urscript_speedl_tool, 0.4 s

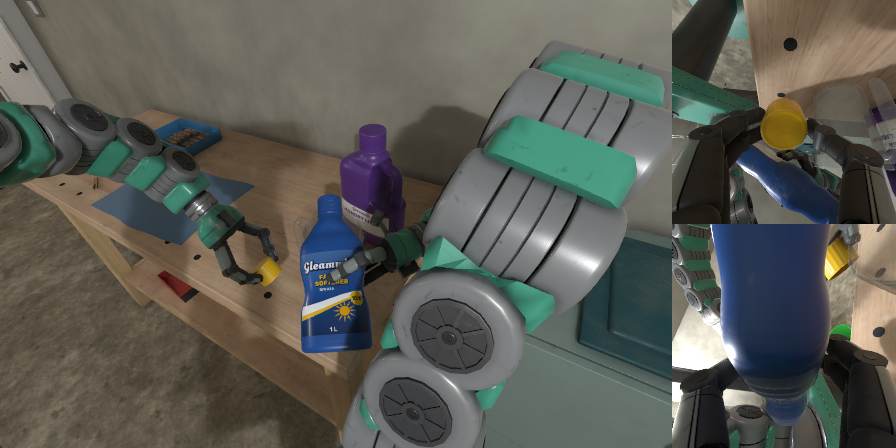R -32 443 351, -91 16 -38, -2 90 44, 53, tips 0 -35 145, 12 36 147, -12 34 147. L -184 493 435, 59 74 -31, 46 0 89, 41, tips 0 30 145, 12 -28 146, -12 -27 146. Camera 1483, -5 67 74, 100 8 0

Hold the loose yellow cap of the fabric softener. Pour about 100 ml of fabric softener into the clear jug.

speedl(in_tool([-0.004, -0.017, 0.002, 0.07, 0.00, 0.20]), a=5) # right
rq_move(178) # right
set_thumb([0.000, 0.000, 0.000]) # right
set_index([0.000, 0.000, 0.000]) # right
set_middle([0.000, 0.000, 0.000]) # right
speedl(in_tool([0.000, 0.000, 0.000, 0.00, 0.00, 0.00]), a=5) # left
rq_move(203) # left
set_thumb([0.000, 0.000, 0.000]) # left
set_index([0.000, 0.000, 0.000]) # left
set_middle([0.000, 0.000, 0.000]) # left
